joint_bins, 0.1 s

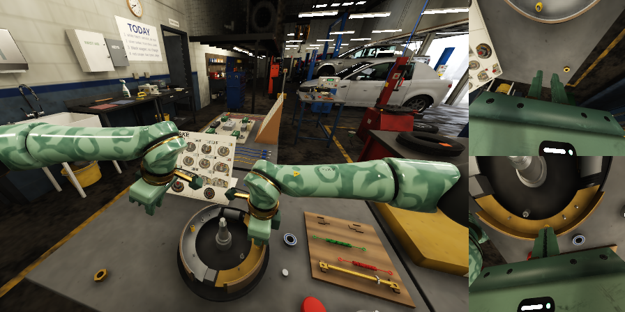R joints 105 8 -104 97 -111 91 -29, 419 22 975, 1 0 -100, 100 -1 1, 4. L joints 115 56 -100 127 -140 138 106, 380 299 1070, 0 37 -93, -100 1 0, 18. Torso joints 334. Base. Head 14 31. Camera 154 22 1395, 83 21 -51, 25 -97 0

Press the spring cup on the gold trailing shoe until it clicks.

129 128 129 128 129 129 128 16 128 128 128 128 128 128 128 42 128 128 128 128 128 128
